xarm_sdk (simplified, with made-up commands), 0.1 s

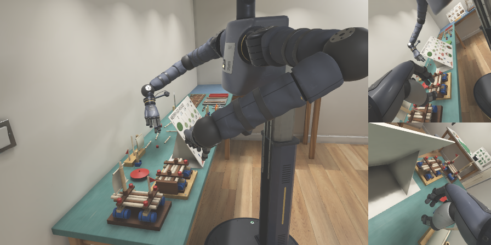R 433 -281 151, 0 0 -100, -9 100 0, 27, tips 15 26 125, 24 68 125, 6 68 125, -10 40 66, -21 40 59. L 297 283 267, 0 -39 -92, 1 92 -39, 20, tips 15 -29 125, 23 -64 125, 7 -65 125, -10 -40 66, -21 -39 60. Base. Camera 429 975 620, -11 -94 -33, -99 14 -7
right.set_servo_cartesian([432.6, -280.8, 150.6, 179.7, -0.2, -174.8])
right.set_gripper_position(242)
right.move_thumb(15.2, 25.6, 124.5)
right.move_index(23.8, 67.9, 125.1)
right.move_middle(6.0, 67.9, 125.1)
right.move_ring(-9.6, 40.5, 65.6)
right.move_little(-21.5, 39.5, 59.3)
left.set_servo_cartesian([296.7, 282.6, 267.4, -156.9, 0.0, 179.4])
left.set_gripper_position(180)
left.move_thumb(15.0, -28.9, 124.8)
left.move_index(23.4, -63.8, 125.0)
left.move_middle(6.7, -64.8, 125.4)
left.move_ring(-9.7, -40.1, 65.9)
left.move_little(-21.3, -38.7, 59.5)
base.move(0.0, 0.0, 0.0)

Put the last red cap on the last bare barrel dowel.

right.set_servo_cartesian([437.9, -327.5, 111.5, 180.1, 0.1, -173.8])
right.set_gripper_position(239)
right.move_thumb(15.4, 26.0, 123.7)
right.move_index(23.9, 67.8, 124.9)
right.move_middle(5.9, 68.0, 125.0)
right.move_ring(-9.7, 40.5, 65.4)
right.move_little(-21.3, 39.5, 59.4)
left.set_servo_cartesian([296.7, 282.8, 267.3, -156.9, 0.0, 179.4])
left.move_thumb(15.2, -29.2, 124.8)
left.move_middle(6.7, -64.7, 125.5)
left.move_ring(-9.8, -40.4, 66.1)
left.move_little(-20.8, -38.8, 58.8)
